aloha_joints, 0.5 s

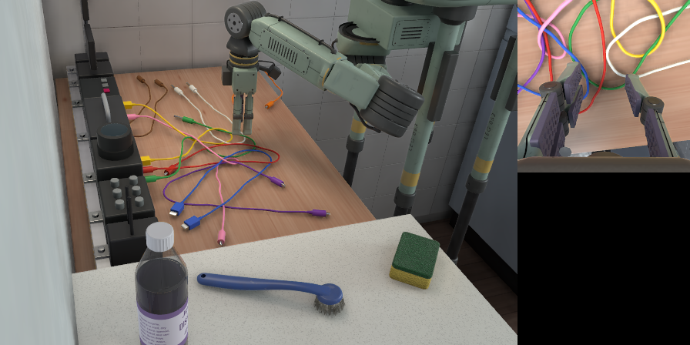R joints -75 101 66 131 -115 -100 -50, 545 37 72, 0 -1 -100, -19 -98 1, 47. Torso joints 577. Base. Camera 930 1130 714, -31 -77 -56, -94 33 7
[-1.312, 1.770, 1.145, 2.293, -2.013, -1.743, -0.875, 0.39, 0.577, 0.000, 0.000, 0.000]

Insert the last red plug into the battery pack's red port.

[-1.258, 1.775, 1.247, 2.213, -1.940, -1.706, -0.974, 0.11, 0.577, 0.000, 0.000, 0.000]
